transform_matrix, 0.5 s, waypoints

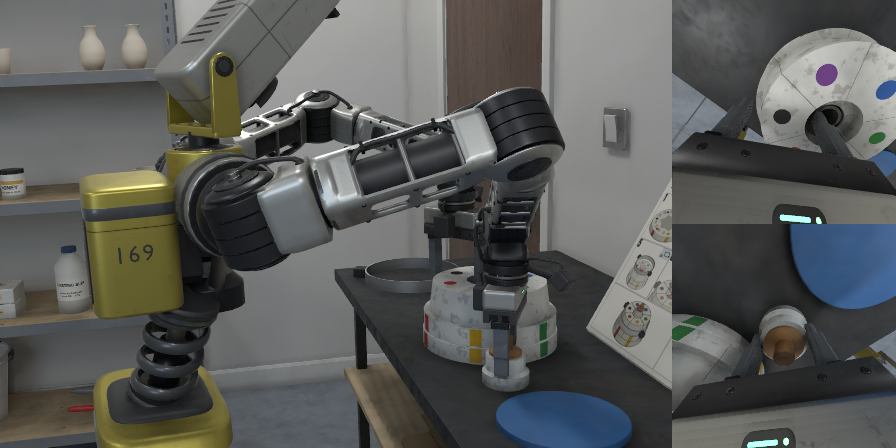R 443 -101 36, 0 0 -100, -65 -76 0, 56. L 485 121 105, 1 0 -100, 40 -92 0, 83. Base. Camera -132 -1025 464, 32 93 -20, 94 -33 -4
right matrix: 0.756 -0.654 -0.004 0.443 -0.654 -0.756 0.000 -0.101 -0.003 0.003 -1.000 0.036; gripper: 0.056
left matrix: 0.918 0.397 0.007 0.485 0.397 -0.918 0.000 0.121 0.006 0.003 -1.000 0.105; gripper: 0.083
base: 0.000 0.000 0.000

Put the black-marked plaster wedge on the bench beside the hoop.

right matrix: 0.761 -0.649 -0.003 0.444 -0.649 -0.761 0.000 -0.101 -0.003 0.002 -1.000 0.039; gripper: 0.080
left matrix: 0.918 0.397 0.007 0.486 0.397 -0.918 0.000 0.121 0.006 0.003 -1.000 0.109; gripper: 0.048
